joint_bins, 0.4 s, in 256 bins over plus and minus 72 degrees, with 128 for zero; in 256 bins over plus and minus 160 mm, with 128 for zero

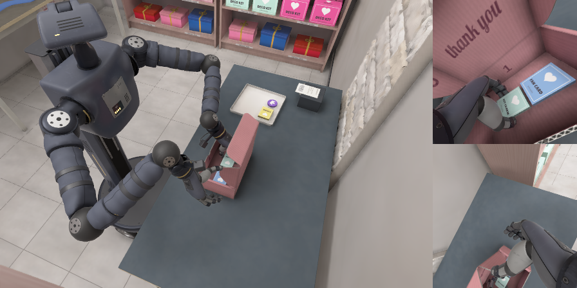R joints 67 43 -44 107 61 -97 146, 602 -183 251, 47 69 -56, 23 -71 -67, 81, tips 15 -1 124, 21 95 125, 4 95 125, -13 94 122, -28 95 107. L joints 71 31 -90 103 35 -74 79, 566 73 18, 2 0 -100, -100 2 -2, 50, tips 15 -10 125, 23 -75 125, 6 -75 126, -10 -41 60, -22 -41 54. Torso joints 640. Base. Camera 733 -561 987, -21 57 -80, 93 36 1

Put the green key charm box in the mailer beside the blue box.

128 128 128 128 128 128 128 214 128 128 128 128 128 128 128 128 128 128 128 128 128 128 128 128 128 128 128 128 128 128 146 128 136 128 128 123 128 128 123 129 128 128 128 128 128 128 128 128 128 128
